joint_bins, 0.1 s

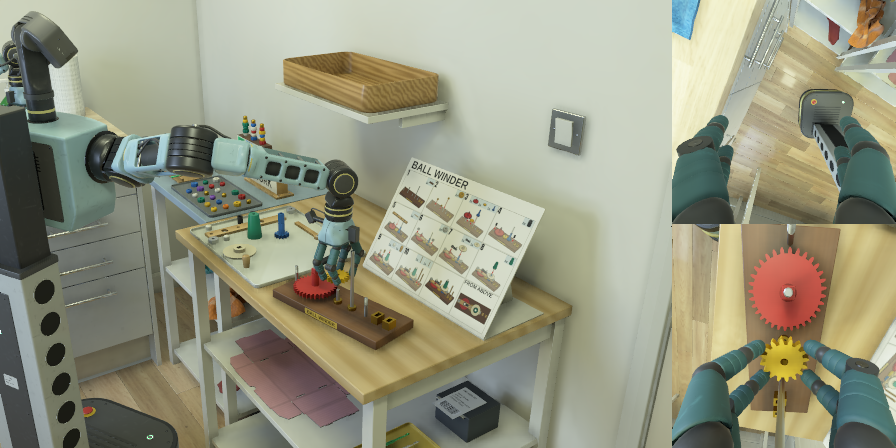R joints 49 122 -77 79 -64 73 148, 177 -706 898, 0 1 -100, 98 -22 0, 39, tips 19 -27 131, 19 28 131, -19 27 131, -19 -24 131. L joints 78 96 -46 127 -68 114 -54, 302 369 1047, 0 0 -100, 0 -100 0, 112, tips 19 66 131, 19 -66 131, -19 -66 131, -19 66 131. Torso joints 625. Base. Camera -1064 -1344 1620, 81 42 -40, 46 -89 0

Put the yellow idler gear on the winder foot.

128 128 128 128 128 128 128 55 128 128 128 128 128 128 128 128 128 128 128 128 128 128 128 128 128 128 128 255 128 128 128 128 128 128 128 128 128 128 128 128 128 128 128 128
